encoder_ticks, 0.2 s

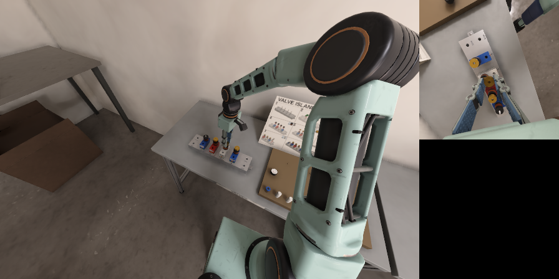R joints -12 35 27 101 -21 50 -27, 447 269 128, 0 -1 -100, -97 25 0, 26. Torso joints 436. Base. Head 24 50. Camera -9 166 694, 59 26 -77, 40 -92 0
1907,2447,2359,3197,1812,2612,1746,26,436,0,0,2048,2317,2618

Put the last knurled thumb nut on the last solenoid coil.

1845,2506,2360,3094,1794,2656,1751,17,436,0,0,2048,2318,2618
